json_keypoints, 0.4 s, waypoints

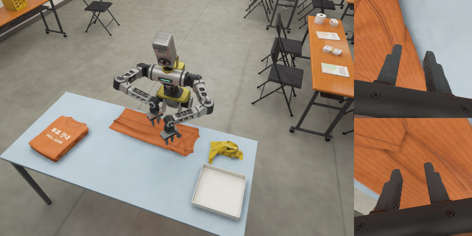R 397 27 121, 0 0 -100, 82 -58 0, 32. L 525 181 120, 0 -1 -100, 82 -58 0, 32. Base. Camera 1483 554 1430, -66 -22 -72, -32 95 1
{"right": {"points": [396.7, 26.5, 240.8, 375.5, 41.8, 120.9, 418.0, 11.9, 120.8]}, "left": {"points": [524.7, 182.0, 240.3, 546.1, 166.3, 120.5, 503.5, 196.3, 120.2]}, "base": [0.0, 0.0, 0.000]}

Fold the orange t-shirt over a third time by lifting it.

{"right": {"points": [394.5, 26.1, 242.0, 373.7, 41.5, 122.0, 416.2, 11.6, 122.1]}, "left": {"points": [522.0, 181.7, 242.1, 543.9, 166.1, 122.3, 501.4, 196.0, 121.9]}, "base": [-2.7, 0.0, -0.054]}
